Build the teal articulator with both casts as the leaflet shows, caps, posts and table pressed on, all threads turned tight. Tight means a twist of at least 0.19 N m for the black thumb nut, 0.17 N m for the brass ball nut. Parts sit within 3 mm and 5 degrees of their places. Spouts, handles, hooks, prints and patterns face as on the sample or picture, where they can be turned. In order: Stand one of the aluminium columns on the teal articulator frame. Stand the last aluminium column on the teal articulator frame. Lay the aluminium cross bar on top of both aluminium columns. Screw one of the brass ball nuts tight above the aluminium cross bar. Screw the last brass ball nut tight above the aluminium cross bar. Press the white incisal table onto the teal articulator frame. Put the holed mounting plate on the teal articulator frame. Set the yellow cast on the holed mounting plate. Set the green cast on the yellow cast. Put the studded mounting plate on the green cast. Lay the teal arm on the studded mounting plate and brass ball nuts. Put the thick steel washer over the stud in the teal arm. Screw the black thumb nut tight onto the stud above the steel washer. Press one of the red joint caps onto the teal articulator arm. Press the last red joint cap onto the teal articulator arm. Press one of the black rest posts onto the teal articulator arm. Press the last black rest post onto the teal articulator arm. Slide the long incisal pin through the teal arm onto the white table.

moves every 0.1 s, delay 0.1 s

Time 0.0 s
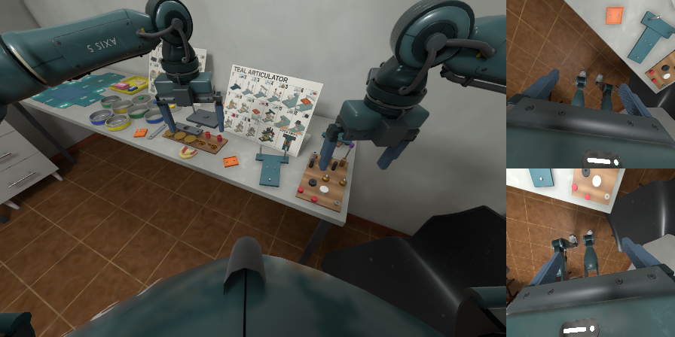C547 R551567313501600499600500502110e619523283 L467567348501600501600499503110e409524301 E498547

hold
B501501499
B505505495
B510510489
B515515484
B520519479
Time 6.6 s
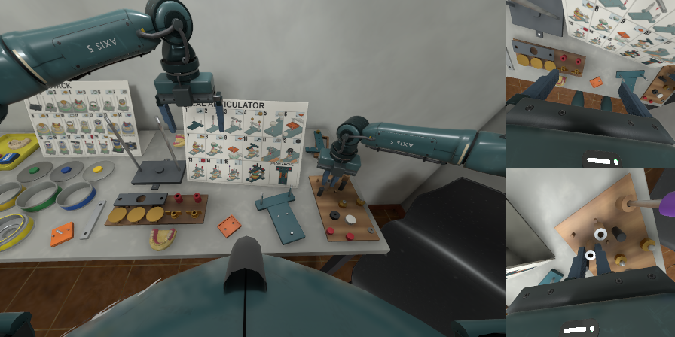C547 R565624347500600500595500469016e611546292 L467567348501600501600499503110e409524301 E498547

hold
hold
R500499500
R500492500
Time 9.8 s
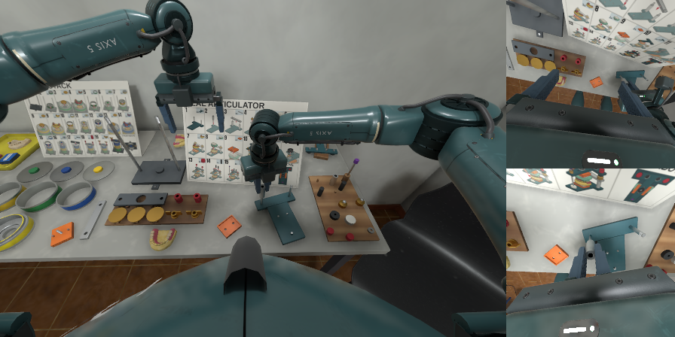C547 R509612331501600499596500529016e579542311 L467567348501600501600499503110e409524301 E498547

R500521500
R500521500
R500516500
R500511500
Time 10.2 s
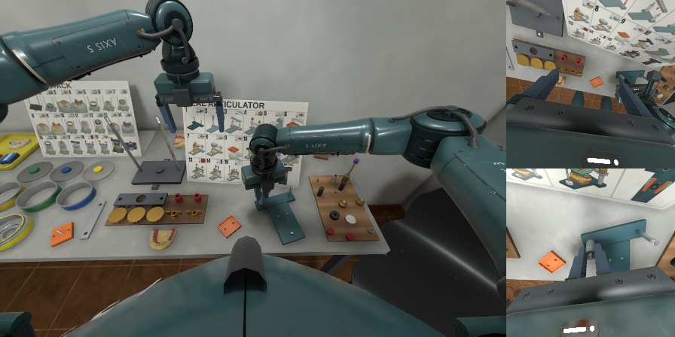C547 R509621331501600499596500529016e578546311 L467567348501600501600499503110e409524301 E498547

hold
hold
R500501500500500500510
hold
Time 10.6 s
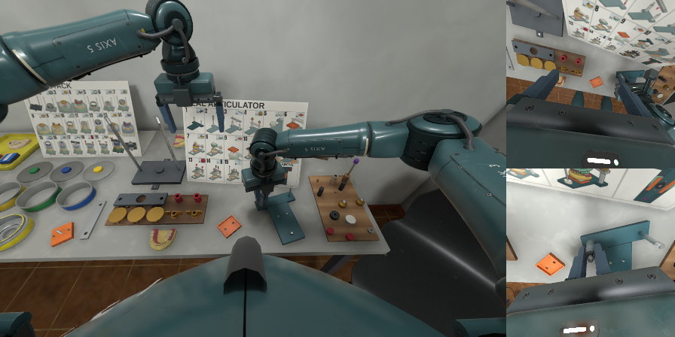C547 R509622331500600499596500529016e578548311 L467567348501600501600499503110e409524301 E498547

hold
hold
R500497500
R501480501
R505464502500501500504
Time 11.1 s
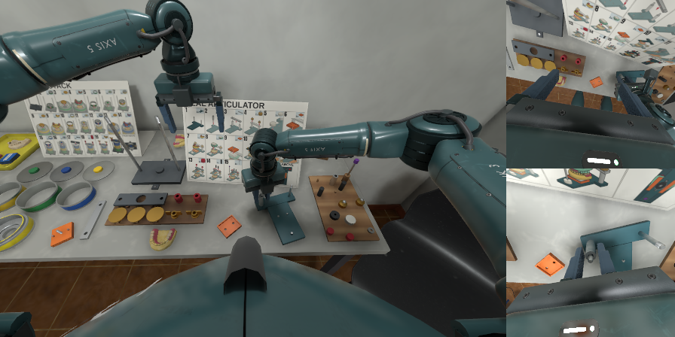C547 R509622331500600499596500529026e578548311 L467567348501600501600499503110e409524301 E498547

R519468507
R536485511500503500500
R547497515500504500500
R550500517500504500500
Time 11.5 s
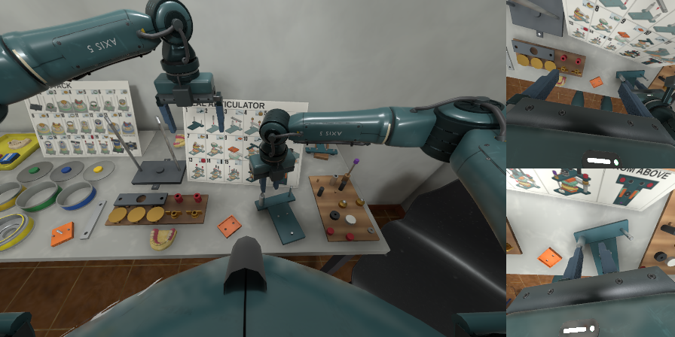C547 R516611334500600500596500527030e585542309 L467567348501600501600499503110e409524301 E498547

R551501518500504500500
R551501517500504500500
R551501517500504500500e526496484
R551501517500504500500
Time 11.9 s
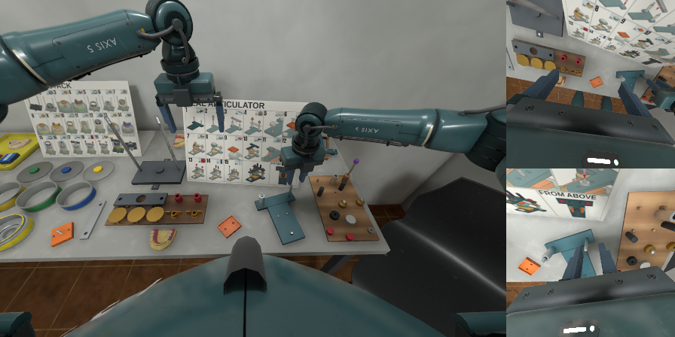C547 R537611341500600500598500521030e600541302 L467567348501600501600499503110e409524301 E498547

R551501518500504500500
R551502517500504499500
R550501517500504499500
R546502515500503500500
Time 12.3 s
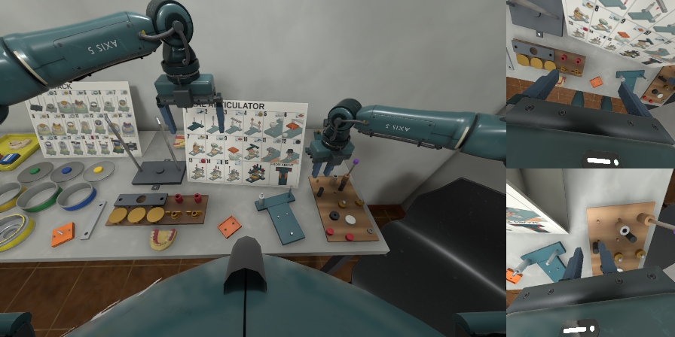C547 R559612348500600499599500516030e609541295 L467568348501600501600499503110e408525301 E498547

R532508511500502500500
R517514506
R505511502
hold
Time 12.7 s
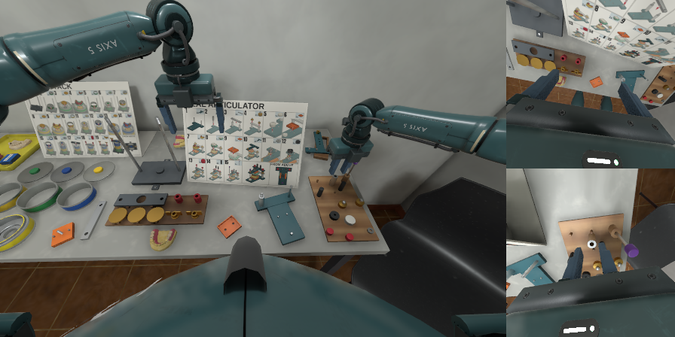C547 R573616353500600499599501513030e612543292 L467568348501600501600499503110e408525301 E498547

hold
hold
hold
R500508500
R499515500
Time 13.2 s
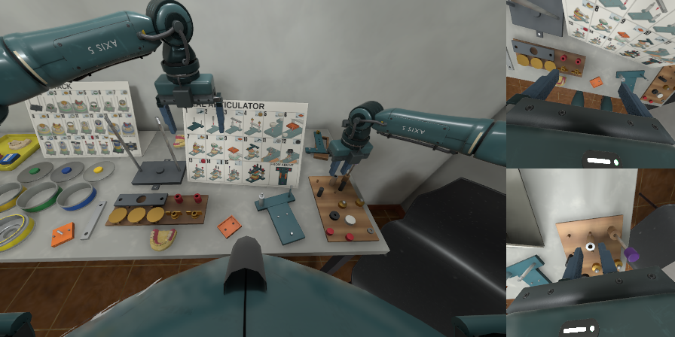C547 R573617353500600499599500513030e612543292 L467568348501600501600499503110e408525301 E498547

R500517499500501500500
R500512500
R500507500
hold
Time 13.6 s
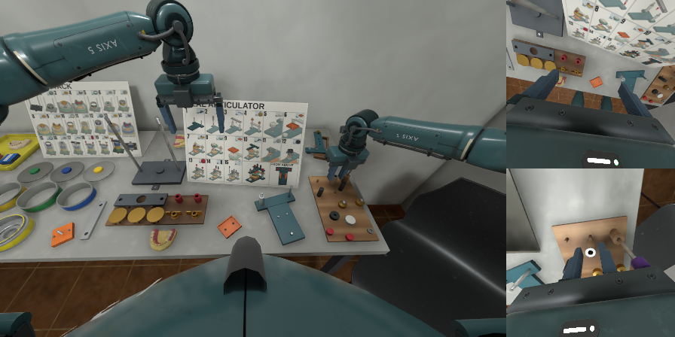C547 R573623353500600499599500512030e611545292 L467568348501600501600499503110e408525301 E498547

hold
R500500500500500500470
hold
hold
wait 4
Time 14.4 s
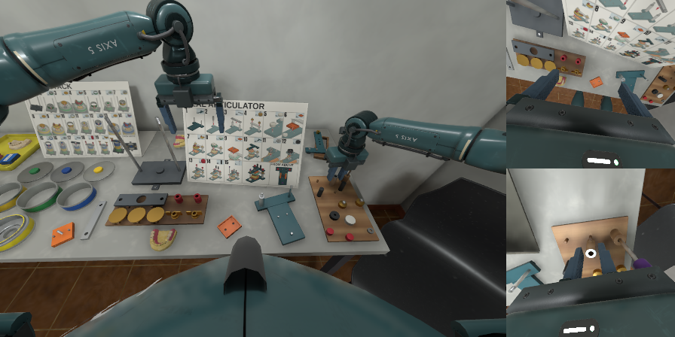C547 R573623353500600499599500512023e611546293 L467568348501600501600499503110e408525301 E498547

hold
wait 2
R501498500
R501491500
R500483500
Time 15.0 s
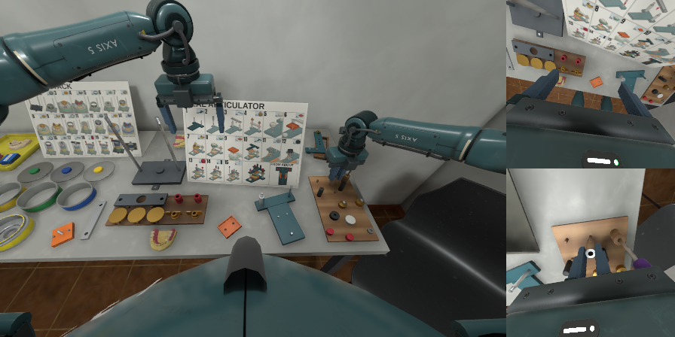C547 R573623353500600499599500512016e611546293 L467568348501600501600499503110e408525301 E498547

R498474499500499500500
R493470498500497500500
R477474492500492500500
R460482486500487500500e491490509 Le501500500
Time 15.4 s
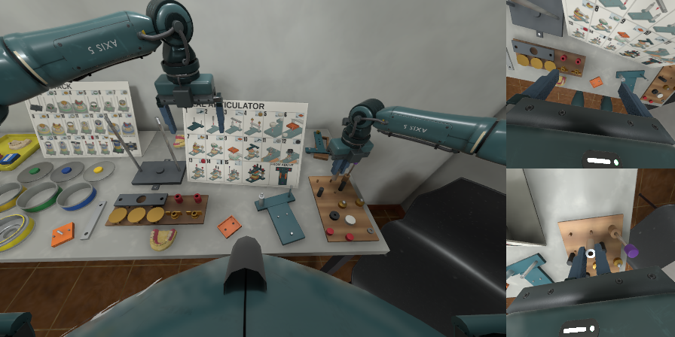C547 R572613352500600500599500514016e612542292 L467568348501600501600499503110e408525301 E498547

R449488482500483500500e485492514
R446489481499482500500e482493516
R445488481499482500500
R447489481500482500500
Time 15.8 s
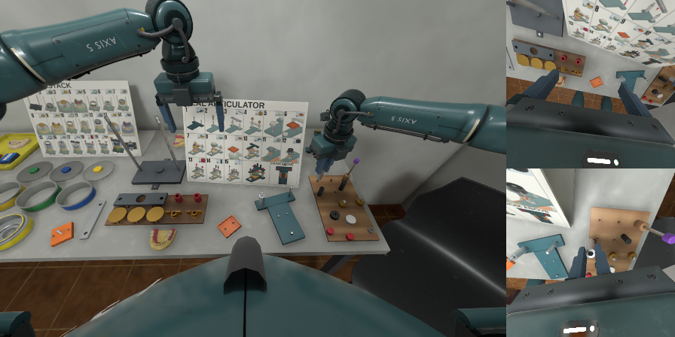C547 R553606346500600500594500535016e607538296 L467567348501600501600499503110e409524301 E498547

R454494484500484500500
R465500488500488501500
R481502493500493501500
hold
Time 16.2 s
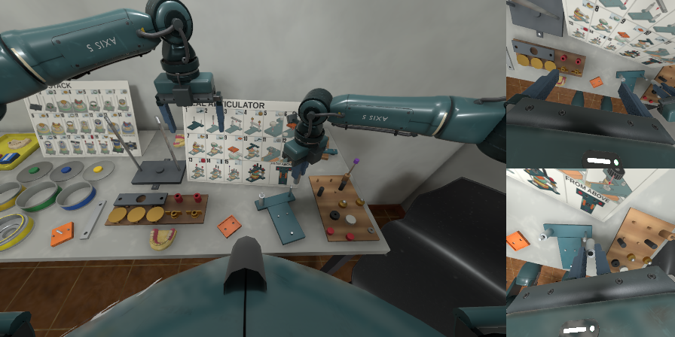C547 R534604339500600499584500555016e598537303 L467567348501600501600499503110e409524301 E498547

R500500500500500500500
hold
R500500500500500500506
R500502500
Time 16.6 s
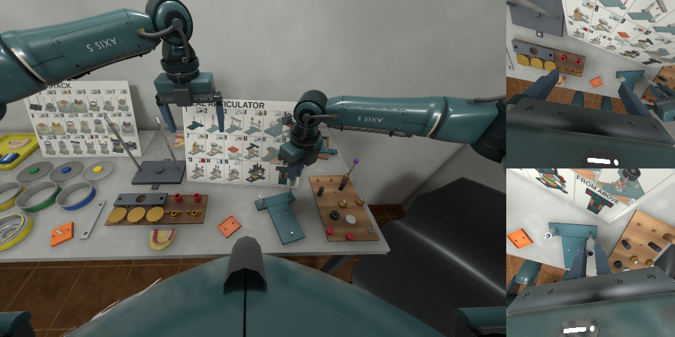C547 R532604339500600500582500557016e597537303 L467567348501600501600499503110e409524301 E498547

R500504500
R500506500
R500507500
R500512500
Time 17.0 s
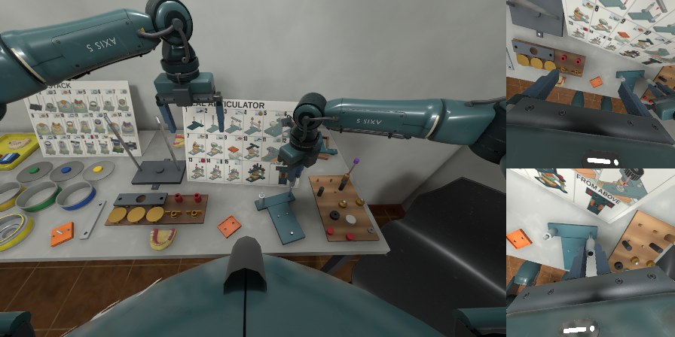C547 R532606339500600500582500557016e597538303 L467567348501600501600499503110e409524301 E498547

R500516500
R500520500
R500521501
R500522500
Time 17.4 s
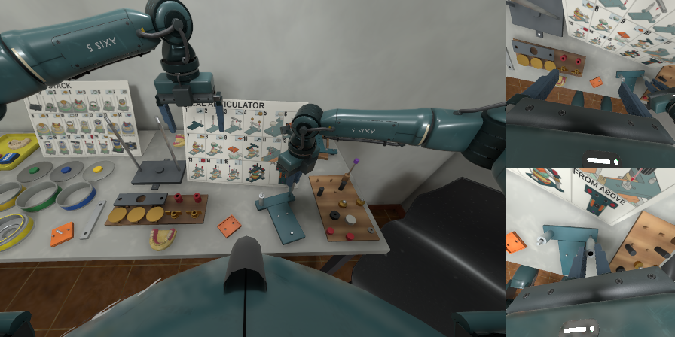C547 R532613339500600500582500557016e597541304 L467567348501600501600499503110e409524301 E498547

R500520500
R500516500
R500510500
R500505500
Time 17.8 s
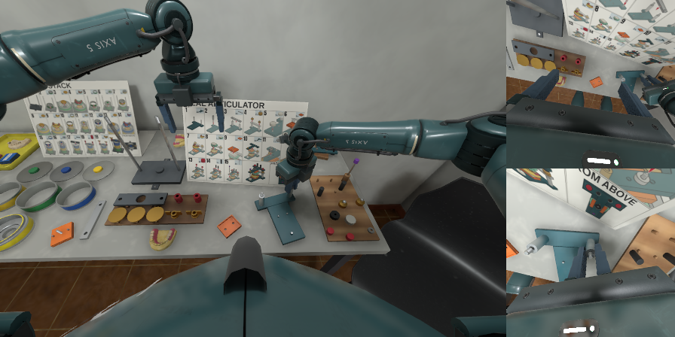C547 R532620339500600500582500557016e596545304 L467567348501600501600499503110e409524301 E498547

hold
hold
R500500500500500500510
hold
hold
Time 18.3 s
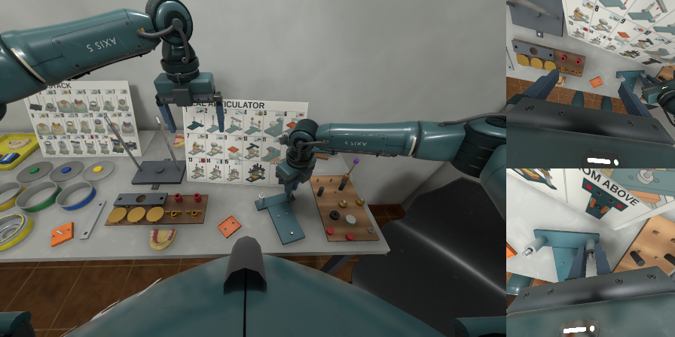C547 R532621339500600500582500557017e595546304 L467567348501600501600499503110e409524301 E498547

hold
R500498500 L500499500500500500460
R501485500 L500494500500500500460
R504472498500501500500 L500490500500496500460
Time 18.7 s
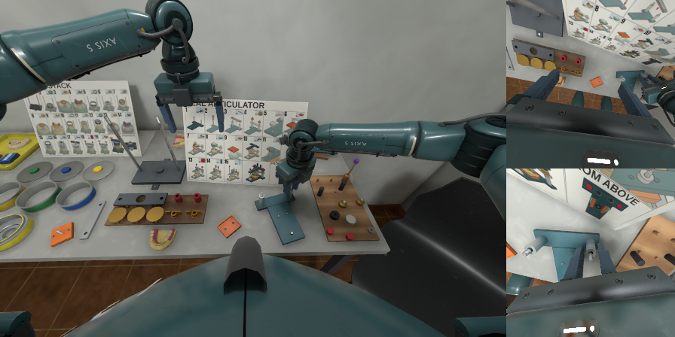C547 R532621339500600500582500557026e595545304 L467567348501600501600499503104e409524301 E498547

R516471493500504500500 L500491500500477500460
R530480487499506500500 L500496500500457500460
R540486483499508500500e535488476 L500500500500446500460
R543488481500509500500 L500500500500443500467
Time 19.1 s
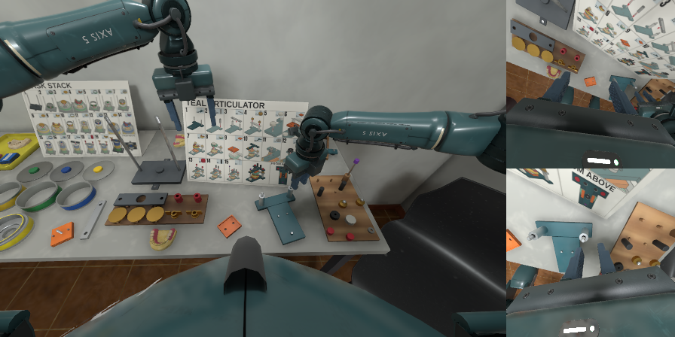C547 R539611336500600500585500553026e603541300 L467564348501600500594499534068e409522301 E498547

R544489480500510500500 L500500500500443500500
R545488481500510500500 L501499500500443500500
R545488481499509500500 L501500500500443500500
R545489480499509500500 L500500500500443500500e500493499
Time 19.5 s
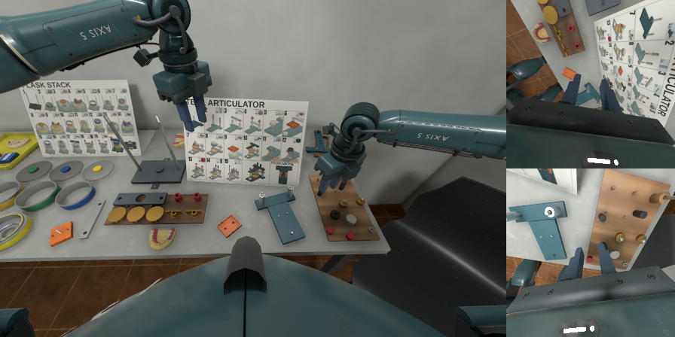C547 R557605328500600500591500541026e618537286 L467563348501600500539499592035e409520300 E498547

R545489480499509499500 L499501500500443500500
R545489480500509499500 L497502499500446500500
R545489481500509500500 L482511494500459500500
R542489482499509500500 L465520489500474500500
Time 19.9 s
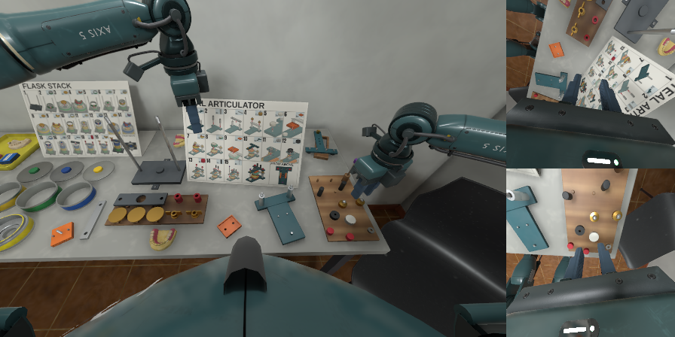C547 R576601319500600500596500528026e629536268 L467564348501600500461500592035e409519300 E498547

R526493488499506500500 L455527486500482500500
R509497496 L455528487500483500500
L456527487500483500500e467511474
R500500501500500499500 L456527487500484500500e470510473
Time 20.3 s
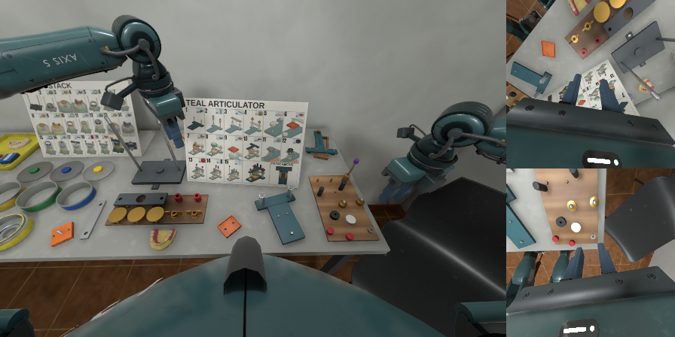C547 R587598314499600499598501520026e634537256 L451574343501600501433500574035e395524292 E498547

R500500500 L456526486499484500500
L456526486499483500500
L455527486500483500500
L455527487500483500500
